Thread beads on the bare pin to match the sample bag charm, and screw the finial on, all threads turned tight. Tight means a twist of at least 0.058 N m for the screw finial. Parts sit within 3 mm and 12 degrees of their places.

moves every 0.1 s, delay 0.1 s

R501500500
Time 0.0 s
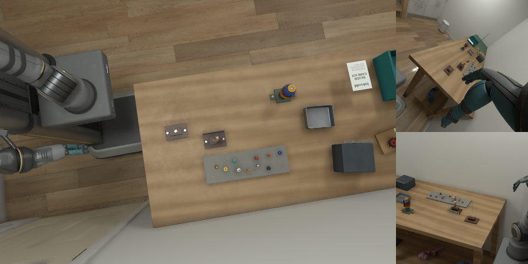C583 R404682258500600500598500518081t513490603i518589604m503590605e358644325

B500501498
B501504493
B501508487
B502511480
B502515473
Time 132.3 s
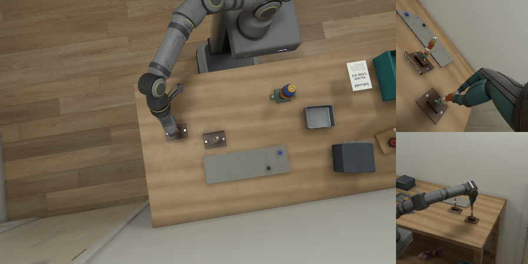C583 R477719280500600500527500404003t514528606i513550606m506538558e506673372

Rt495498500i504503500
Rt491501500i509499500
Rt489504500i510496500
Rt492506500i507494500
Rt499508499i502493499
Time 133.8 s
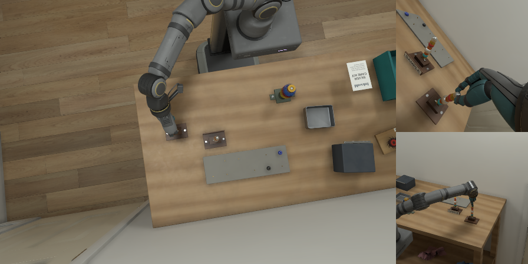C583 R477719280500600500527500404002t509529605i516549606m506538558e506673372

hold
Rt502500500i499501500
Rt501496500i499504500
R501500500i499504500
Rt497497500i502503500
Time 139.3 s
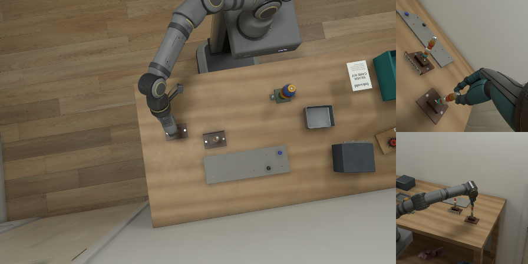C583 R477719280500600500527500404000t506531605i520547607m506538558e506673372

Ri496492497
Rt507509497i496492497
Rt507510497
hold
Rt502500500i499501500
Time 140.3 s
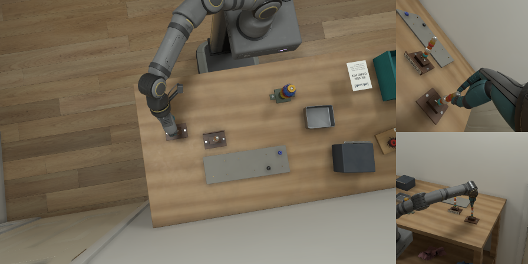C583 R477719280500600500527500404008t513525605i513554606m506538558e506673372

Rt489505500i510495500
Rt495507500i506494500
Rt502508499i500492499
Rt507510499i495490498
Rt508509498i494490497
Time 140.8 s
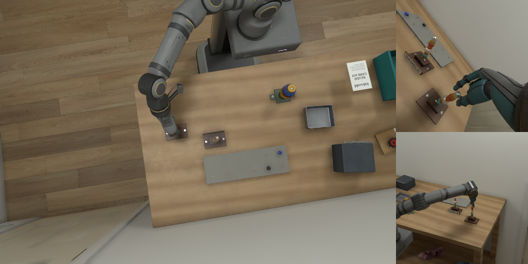C583 R477719280500600500527500404000t502531605i524548606m506538558e506673372

Rt508505499i496494498
Ri497494498
Rt508506499
Rt508507498i497493497
Rt508508498i496493497
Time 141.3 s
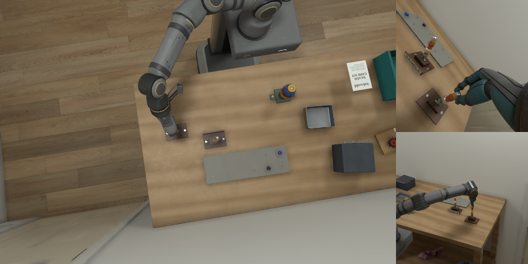C583 R477719280500600500527500404000t506531605i519547607m506538558e506673372

Rt508508497
Rt508509497i497492497
hold
hold
Rt502498500i499502500
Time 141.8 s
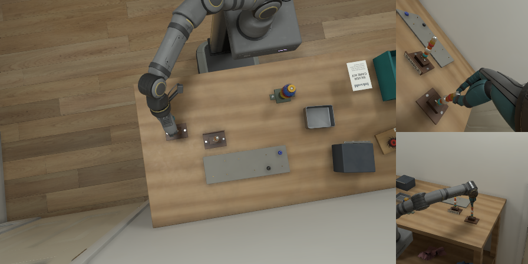C583 R477719280500600500527500404003t512528605i514550606m506538558e506673372

Rt501496500i499505500
Rt499496500i500504500
Rt495498500i504502500
Rt490501500i508499500
Rt489504500i510496500
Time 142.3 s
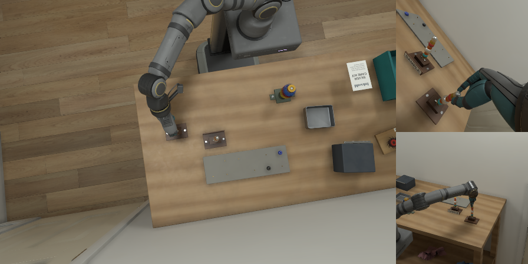C583 R477719280500600500527500404009t512525605i514554606m506538558e506673372

Rt492506500i507495500
Rt499508499i502493499
Rt505510499i497491498
Rt508510498i495490497
Rt508505499i496493498
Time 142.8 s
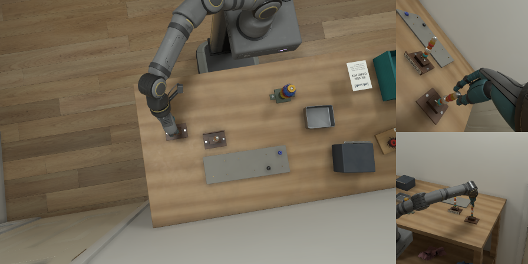C583 R477719280500600500527500404000t503532605i522547606m506538558e506673372

Rt508505499i497494498
Rt508505499i497494498
Rt508506498
Rt508507498i496493497
Rt508508498
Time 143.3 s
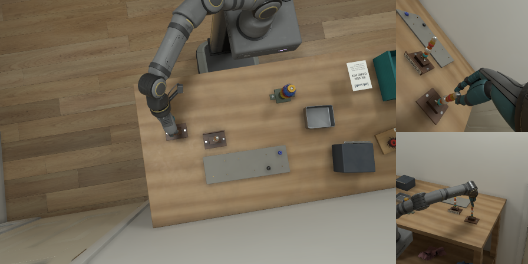C583 R477719280500600500527500404000t506530605i519548606m506538558e506673372

Rt508509497i497492497
hold
Ri499491497
Rt502500500i498501500
Rt501496500i498505500
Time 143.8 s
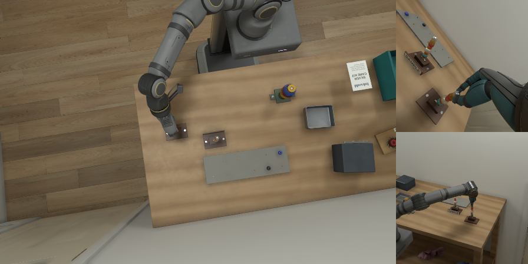C583 R477719280500600500527500404003t513528605i514549606m506538558e506673372

hold
Rt497497500i502503500
Rt492500500i507500500
Rt489503500i510497500
Rt490505500i510495500
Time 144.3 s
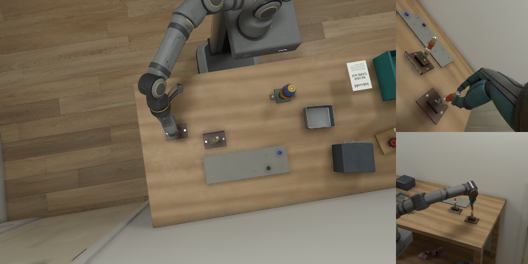C583 R477719280500600500527500404009t510524605i515554606m506538558e506673372

Rt496507499i504494499
Rt503509499i498492498
Rt508511498i495490497
Rt509506499i496493498
hold
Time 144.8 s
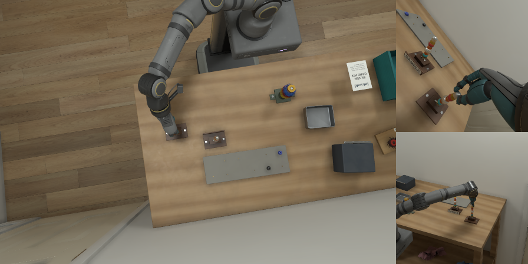C583 R477719280500600500527500404000t504532605i521546606m506538558e506673372

Rt508505499i497494498
Ri496493498
Rt508507498
Ri496492497
Rt508508497
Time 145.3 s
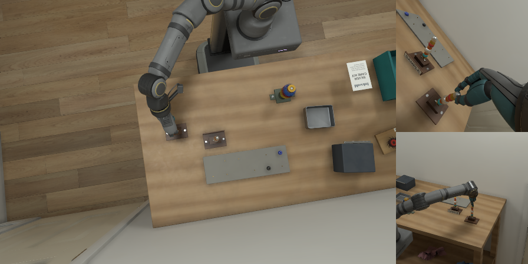C583 R477719280500600500527500404001t507530605i518548607m506538558e506673372

Rt507509497i497491497
Rt507510497
Rt503501500i498501500
Rt502498500i500503500
Rt501496500i500505500
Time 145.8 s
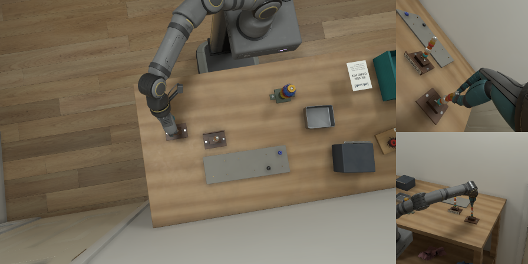C583 R477719280500600500527500404003t513528605i513550607m506538558e506673372

Rt499497499i501503499
Rt494498500i505502500
Rt490502500i509498500
Rt489505500i510496500
Rt493506500i506494500
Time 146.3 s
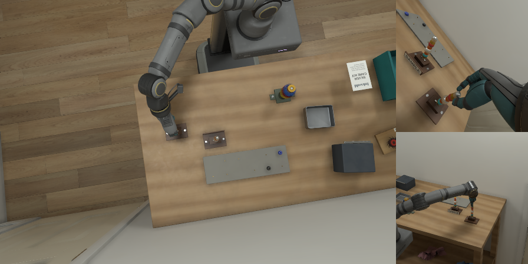C583 R477719280500600500527500404009t509525605i518554606m506538558e506673372

Rt500508499i500493499
Rt506510499i496490498
Rt508510498i495490497
Rt508505499i496493498
Rt508505499
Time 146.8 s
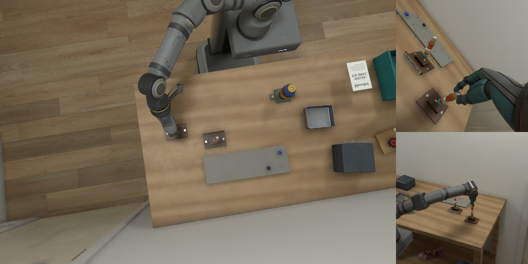C583 R477719280500600500527500404000t504533605i521546606m506538558e506673372

Ri497494498
Rt508506498i497493497
Rt508507498i496493497
Rt509508498
Rt509509497i497492497
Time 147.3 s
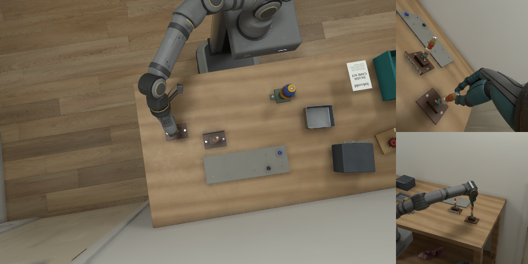C583 R477719280500600500527500404001t507530605i518548606m506538558e506673372

hold
hold
Rt503499500i499502500
Rt502496500i499505500
Rt500496500i499505500
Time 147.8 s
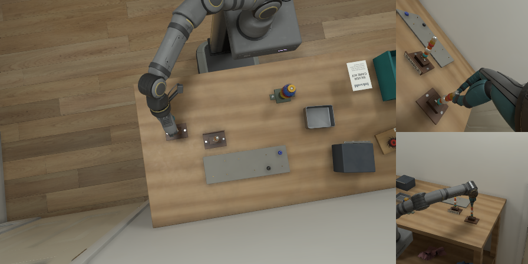C583 R477719280500600500527500404003t513528605i513550606m506538558e506673372

Rt496497500i503503500
Rt491500500i507500500
Rt489504500i510496500
Rt491506500i508495500
Rt497507499i503493499
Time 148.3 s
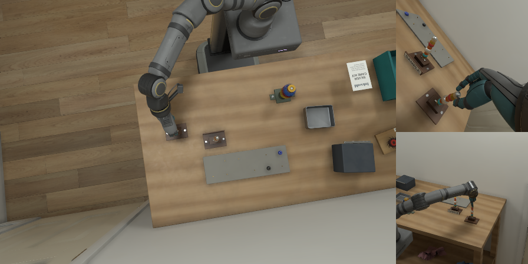C583 R477719280500600500527500404008t506525605i519553606m506538558e506673372

Rt504509499i498491498
Rt508510499i495490498
Rt509506500
Ri496494498
Rt508505499
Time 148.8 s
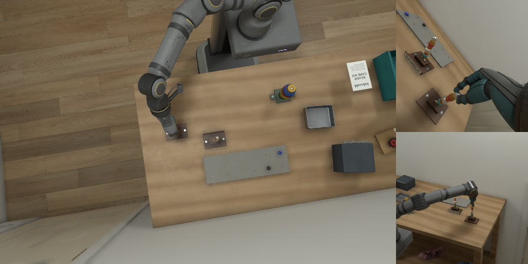C583 R477719280500600500527500404000t504532605i521547607m506538558e506673372

Rt508506498i497494497
Rt509507498i497493497
Rt509508497i497493497
Ri497492497
Rt508509497
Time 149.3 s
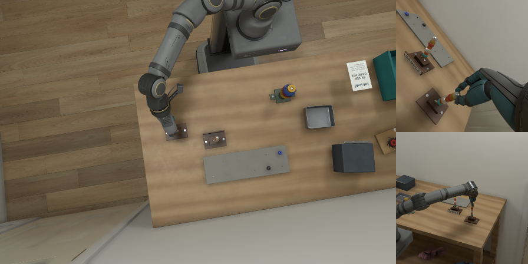C583 R477719280500600500527500404001t507530605i517548606m506538558e506673372

hold
Rt504500500i499502500
Rt503497500i499505500
Rt503496500i499506500
Rt499496500i501504500
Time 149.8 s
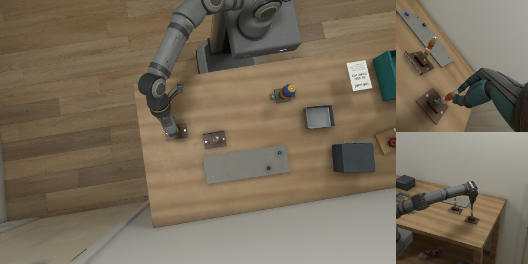C583 R477719280500600500527500404004t512528605i513551606m506538558e506673372

Rt493499500i505501500
Rt489502500i509497500
Rt489505500i510495500
Rt495506500i506494500
Rt502509499i500492499
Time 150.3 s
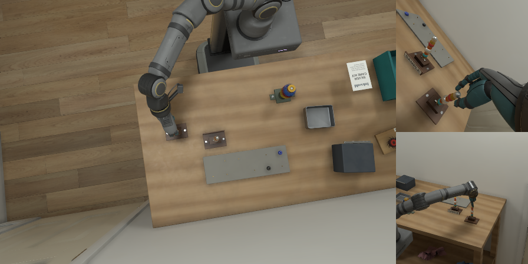C583 R477719280500600500527500404006t504526606i521552606m506538558e506673372

Rt507511499i495490498
Rt508510498i495490497
Rt508505499i496494498
hold
Rt508505499i496494498
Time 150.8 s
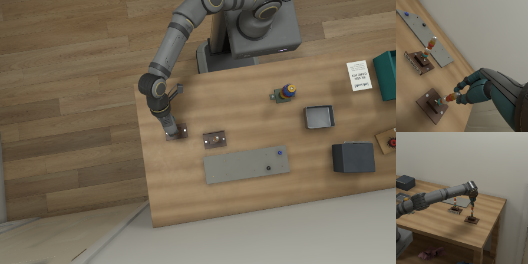C583 R477719280500600500527500404000t504532605i521546606m506538558e506673372

Rt508507498i496493497
Rt509507498
Ri497492497
Rt509509497
Rt509510497
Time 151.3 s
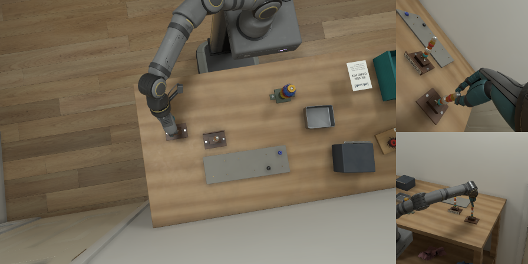C583 R477719280500600500527500404001t507529605i516548606m506538558e506673372

hold
Rt505498500i498503500
R501500500t504495500i498506500
Rt502496500i499505500
Rt496497500i504503500
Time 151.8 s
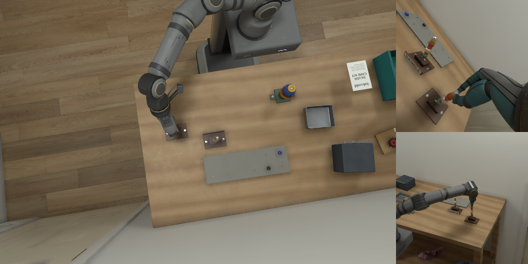C583 R477719280500600500527500404005t513527605i513551606m506538558e506673372

Rt490501500i508499500
Rt488504500i510496500
Rt492506500i507494500
Rt499508499i502493499
Rt506510499i497491498
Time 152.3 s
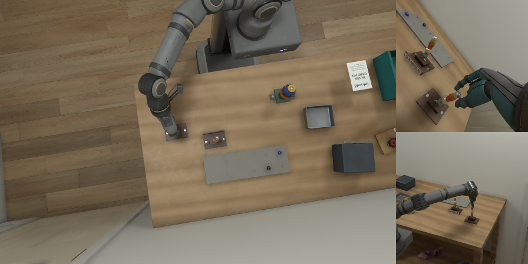C583 R477719280500600500527500404005t502527605i523551607m506538558e506673373

Rt509511498i495490497
Rt508506499i496493498
Rt508505499i497494498
Ri497493497
Rt508506498i496493497
